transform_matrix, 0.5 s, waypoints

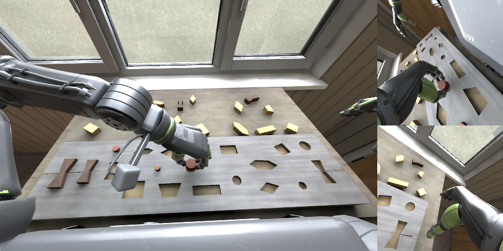R 278 -471 160, 1 0 -100, 99 -16 1, 96, tips 15 -12 123, 21 106 124, 4 106 125, -13 107 122, -28 104 102. L 230 -17 95, 1 0 -100, 4 100 0, 21, tips 14 -27 124, 24 -64 125, 6 -63 125, -10 -43 56, -22 -41 51. Base. Head -2 51. Camera 95 -6 426, 63 -2 -78, -4 -100 0
right matrix: 0.163 0.987 0.009 0.278 0.987 -0.163 0.004 -0.471 0.005 0.009 -1.000 0.160; gripper: 0.096; thumb: 0.015 -0.012 0.123; index: 0.021 0.106 0.124; middle: 0.004 0.106 0.125; ring: -0.013 0.107 0.122; little: -0.028 0.104 0.102
left matrix: -0.999 0.038 0.008 0.230 0.038 0.999 0.002 -0.017 -0.008 0.003 -1.000 0.095; gripper: 0.021; thumb: 0.014 -0.027 0.124; index: 0.024 -0.064 0.125; middle: 0.006 -0.063 0.125; ring: -0.010 -0.043 0.056; little: -0.022 -0.041 0.051
base: 0.000 0.000 0.000
head: -0.041 0.893

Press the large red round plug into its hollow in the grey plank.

right matrix: 0.163 0.987 0.011 0.279 0.987 -0.163 0.002 -0.470 0.004 0.010 -1.000 0.160
left matrix: -0.999 0.036 0.007 0.230 0.036 0.999 -0.002 -0.018 -0.007 -0.002 -1.000 0.090; gripper: 0.007; thumb: 0.016 -0.047 0.118; index: 0.023 -0.055 0.122; middle: 0.006 -0.054 0.121; ring: -0.010 -0.043 0.055; little: -0.021 -0.041 0.052
